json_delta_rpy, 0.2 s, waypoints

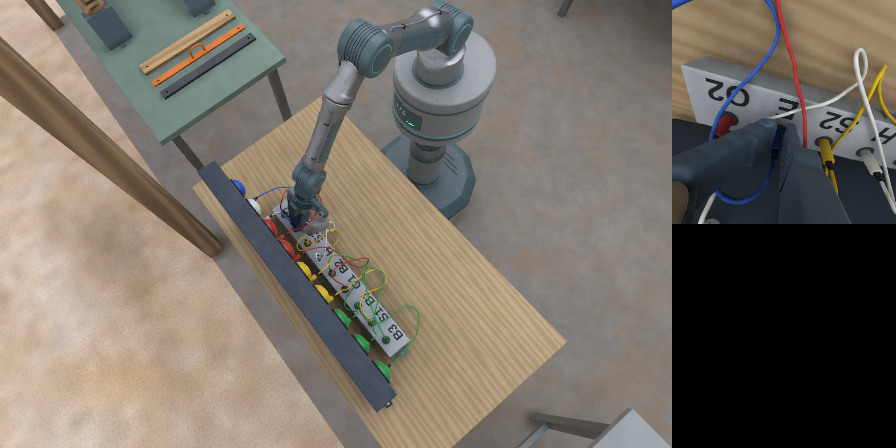R 724 106 64, 38 4 -92, 0 100 4, 11. Base. Camera 836 652 1382, -15 -33 -93, -79 61 -9

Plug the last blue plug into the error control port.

{"arm": {"position": {"x": -0.5, "y": -0.1, "z": 1.0}, "rotation": {"roll": -0.2, "pitch": 0.0, "yaw": 0.0}, "grip": 0.26}, "base": {"forward": 0.0, "left": -0.8, "turn_left": 0.0}}
